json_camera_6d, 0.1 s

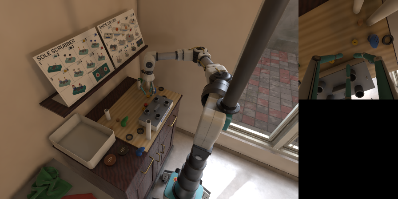R -4 -51 1357, -1 72 70, 99 -8 10, 40, tips 0 -27 200, 23 13 199, -23 13 199. Base. Camera 1019, 0 -72 -69
{"arm": {"position": [-0.004, -0.051, 1.357], "rotation": [-0.132, -0.692, 0.710, 0.991, -0.083, 0.103], "gripper": 0.040, "thumb": [0.000, -0.027, 0.200], "index": [0.023, 0.013, 0.199], "middle": [-0.023, 0.013, 0.199]}, "base": [0.000, 0.000, 0.000]}

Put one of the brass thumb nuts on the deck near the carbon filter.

{"arm": {"position": [-0.011, -0.062, 1.408], "rotation": [-0.329, -0.659, 0.676, 0.944, -0.226, 0.239], "gripper": 0.040, "thumb": [0.000, -0.027, 0.200], "index": [0.023, 0.014, 0.199], "middle": [-0.023, 0.013, 0.199]}, "base": [0.000, 0.000, 0.000]}
